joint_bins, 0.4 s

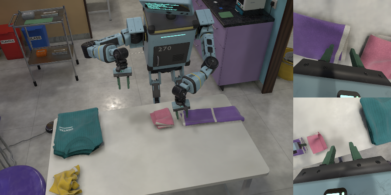R joints 86 78 -54 125 77 -90 51, 437 -385 1070, 37 -4 -93, -11 -99 0, 44. L joints 84 -3 -82 58 58 -88 57, 532 -28 827, 7 11 -99, -7 -99 -11, 51. Torso joints 468. Base. Camera 1839 -432 2172, -75 10 -65, 17 98 -5

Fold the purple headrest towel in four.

128 128 128 128 128 128 128 101 128 128 128 127 128 129 128 119 128 128 128 128
